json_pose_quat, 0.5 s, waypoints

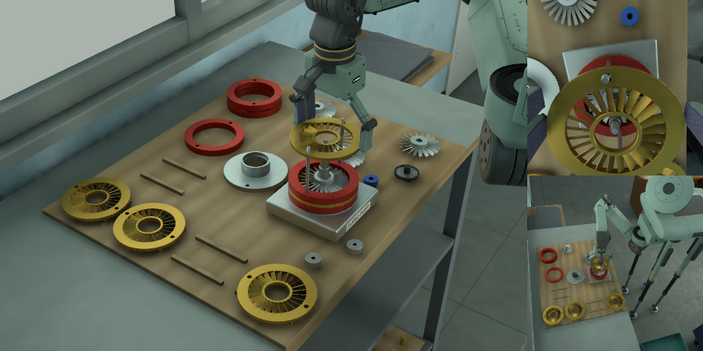R 513 56 154, -1 -7 -100, -99 14 0, 117. Base. Camera 23 911 780, 48 -65 -59, -81 -59 -1
{"arm": {"position": [0.513, 0.056, 0.154], "rotation": [0.026, 0.656, -0.754, 0.023], "gripper": 0.117}, "base": [0.000, 0.000, 0.000]}

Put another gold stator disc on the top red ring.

{"arm": {"position": [0.513, 0.056, 0.148], "gripper": 0.105}}
